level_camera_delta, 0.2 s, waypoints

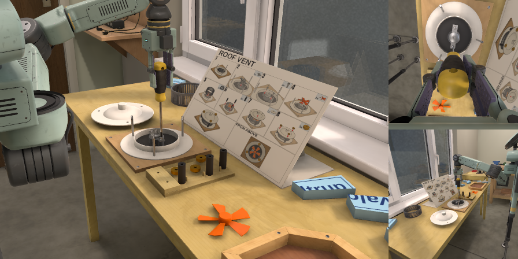R -96 337 1121, 0 100 0, 80 0 60, 35. Base. Camera 568, 0 40 92, 100 -1 0

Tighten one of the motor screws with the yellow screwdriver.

R500505500500521500491 B500500500
